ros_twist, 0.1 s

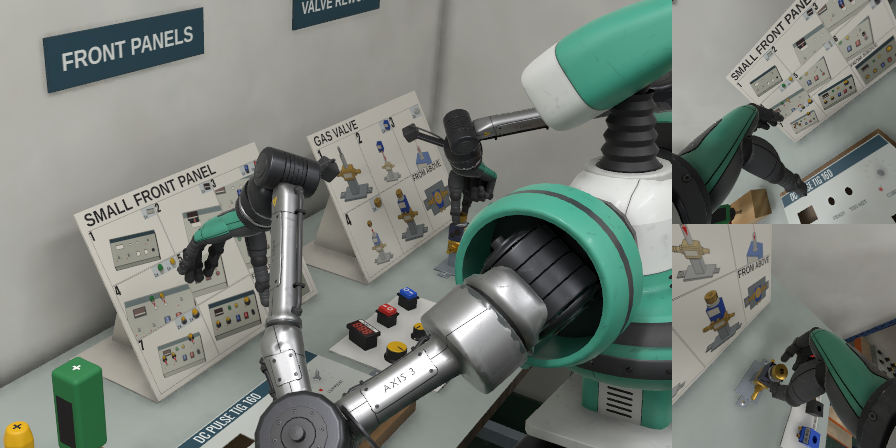R 479 -383 117, 0 1 -100, 19 -98 -1, 22, tips 15 21 124, 15 72 125, 6 43 73, -10 39 63, -21 39 58. L 469 249 210, 0 0 -100, -100 0 0, 96, tips 15 12 123, 21 -106 124, 4 -106 125, -13 -107 122, -28 -104 102. Base. Camera -283 1006 779, 56 -72 -41, -78 -62 4

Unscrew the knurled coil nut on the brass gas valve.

right_twist: {linear: {x: -0.005, y: 0.001, z: -0.001}, angular: {x: -0.01, y: -0.01, z: -2.06}}
right_gripper: {position: 0.022}
right_thumb: {thumb_x: 0.000, thumb_y: 0.000, thumb_z: 0.000}
right_index: {index_x: 0.000, index_y: 0.000, index_z: 0.000}
right_middle: {middle_x: -0.004, middle_y: 0.000, middle_z: 0.009}
right_ring: {ring_x: 0.000, ring_y: 0.000, ring_z: 0.000}
right_little: {little_x: -0.004, little_y: 0.001, little_z: 0.011}
left_twist: {linear: {x: 0.000, y: 0.000, z: 0.000}, angular: {x: 0.00, y: 0.00, z: 0.00}}
left_gripper: {position: 0.096}
left_thumb: {thumb_x: 0.000, thumb_y: 0.000, thumb_z: 0.000}
left_index: {index_x: 0.000, index_y: 0.000, index_z: 0.000}
left_middle: {middle_x: 0.000, middle_y: 0.000, middle_z: 0.000}
left_ring: {ring_x: 0.000, ring_y: 0.000, ring_z: 0.000}
left_little: {little_x: 0.000, little_y: 0.000, little_z: 0.000}
cmd_vel: {linear: {x: 0.000, y: 0.000}, angular: {z: 0.00}}
